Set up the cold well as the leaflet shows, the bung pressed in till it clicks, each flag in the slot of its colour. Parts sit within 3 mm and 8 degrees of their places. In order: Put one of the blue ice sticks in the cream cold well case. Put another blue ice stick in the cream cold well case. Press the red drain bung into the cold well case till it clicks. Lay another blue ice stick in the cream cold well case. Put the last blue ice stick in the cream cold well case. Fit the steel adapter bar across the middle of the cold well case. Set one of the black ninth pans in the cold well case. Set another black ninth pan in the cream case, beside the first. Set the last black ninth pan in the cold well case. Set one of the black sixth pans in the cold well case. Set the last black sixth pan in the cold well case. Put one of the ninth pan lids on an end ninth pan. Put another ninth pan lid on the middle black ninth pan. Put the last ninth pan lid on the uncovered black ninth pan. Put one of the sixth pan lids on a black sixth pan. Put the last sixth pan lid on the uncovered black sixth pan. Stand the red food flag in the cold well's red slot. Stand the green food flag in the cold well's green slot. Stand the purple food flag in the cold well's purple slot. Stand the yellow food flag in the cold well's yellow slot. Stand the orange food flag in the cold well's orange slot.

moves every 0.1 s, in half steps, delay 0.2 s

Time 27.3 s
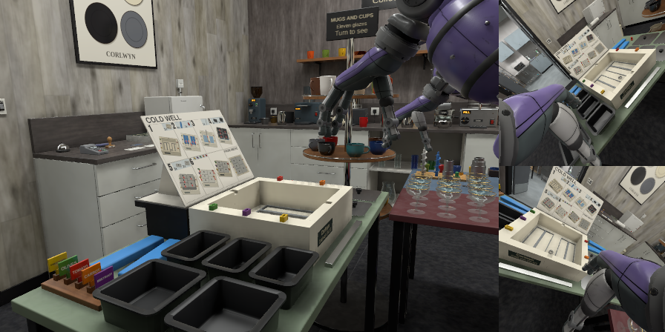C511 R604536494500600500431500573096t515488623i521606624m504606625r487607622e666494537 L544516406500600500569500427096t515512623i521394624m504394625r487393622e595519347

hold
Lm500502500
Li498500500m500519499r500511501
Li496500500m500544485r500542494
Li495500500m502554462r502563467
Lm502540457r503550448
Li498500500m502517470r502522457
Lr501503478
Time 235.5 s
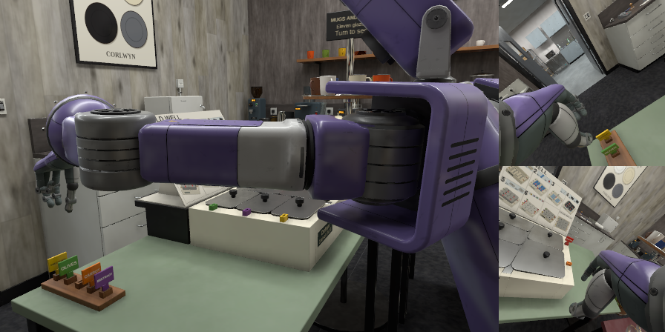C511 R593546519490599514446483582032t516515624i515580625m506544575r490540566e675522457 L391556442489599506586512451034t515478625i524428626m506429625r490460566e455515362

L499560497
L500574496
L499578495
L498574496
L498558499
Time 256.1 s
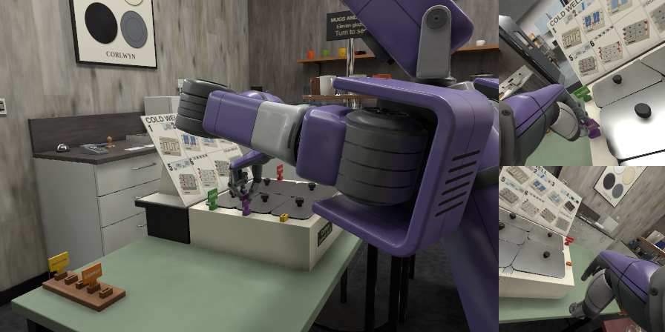C511 R593546519490599514446483582032t516515624i515580625m506544575r490540566e675522457 L493564479493600502595508468003t515465625i525449626m506446624r490457556e478505409

L500478500t500507499i500489499m500491500r500501504
L498462499t500512500i499487499m500486501r500501505
L496456495t500512500i500483500m500486501r500501505
L488462488t500506500i499488500m500493501r500501505
L467480469499502502500r500501505e473482463
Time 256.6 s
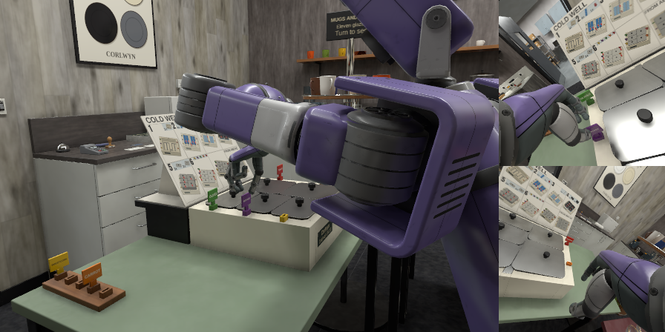C511 R593546519490599514446483582032t516515624i515580625m506544575r490540566e675522457 L492557479493600502595508468028t515476625i525435625m506431625r490458561e477502408

L447500448499504502500i499498500r500501504e456488441
L432516431500504500500
L422522423500504500500
L422524423500504500500
L418526423500506500500e453512395
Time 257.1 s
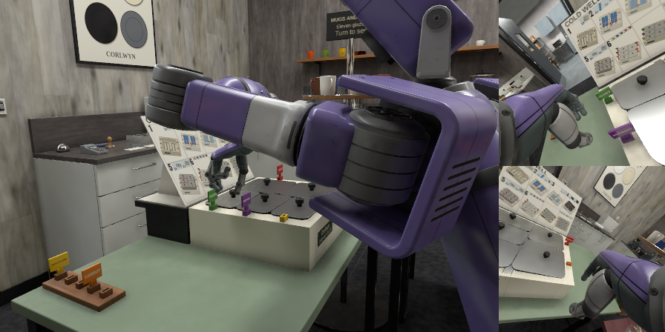C511 R593546519490599514446483582032t516515624i515580625m506544575r490540566e675522457 L476558462492600502593509465034t515478624i524428626m506429626r490460566e466501391

L413526432501506503500
L406526444501504503500
L397528462500504500500m500499500
L391526479500506500500e488522442
L390524490e494514459
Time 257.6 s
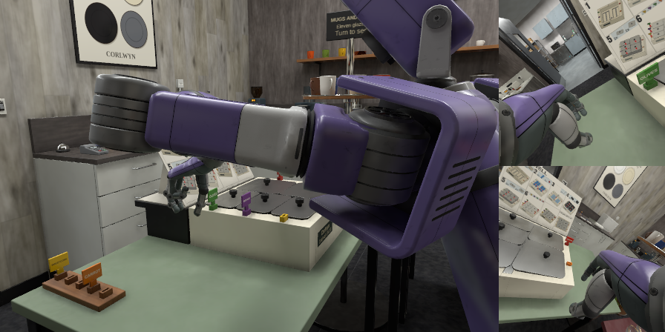C511 R593546519490599514446483582032t516515624i515580625m506544575r490540566e675522457 L454564448491600503592509461034t515478624i524429626m506429626r490460566e457507366

L386524495501504503500e495512474
L391524500503506502500
L388524501
L386526500502504501500
L386524500501506503500
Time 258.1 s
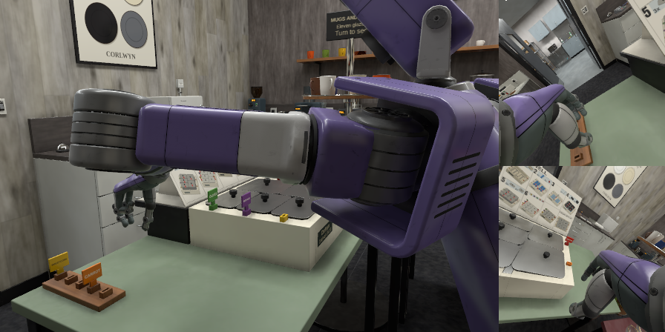C511 R593546519490599514446483582032t516515624i515580625m506544575r490540566e675522457 L424571446491599504590510457034t515478624i524429626m506428626r490460566e456511359

L389524499e501514526
L388524501503504502500
L394522502503506502500
L401524502
L426518503501502503500
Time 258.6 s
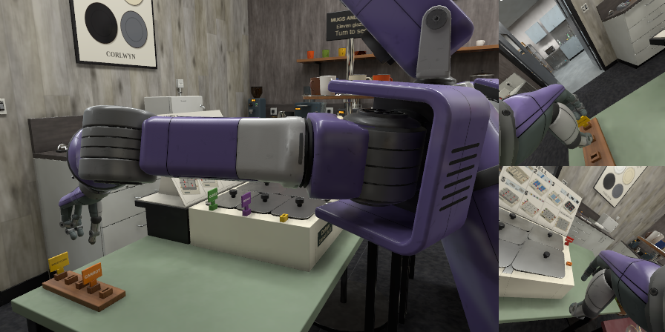C511 R593546519490599514446483582032t516515624i515580625m506544575r490540566e675522457 L392578445490599505587511452034t515478624i524429626m506428626r490460566e456517366

L450514503501502503500
L475508503
L492504505502500501500
hold
hold
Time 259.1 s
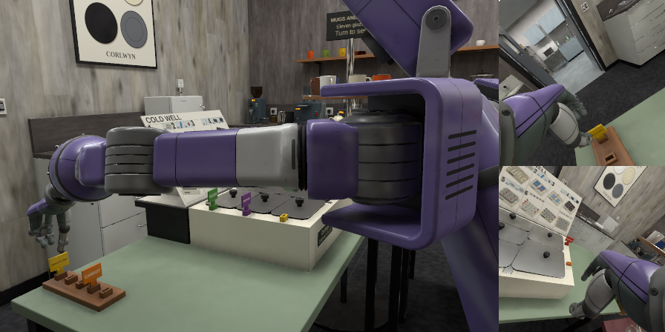C511 R593546519490599514446483582032t516515624i515580625m506544575r490540566e675522457 L382581445490599506586512451034t515478624i524429626m506428626r490460566e458522376

hold
hold
hold
L502500501
hold
hold
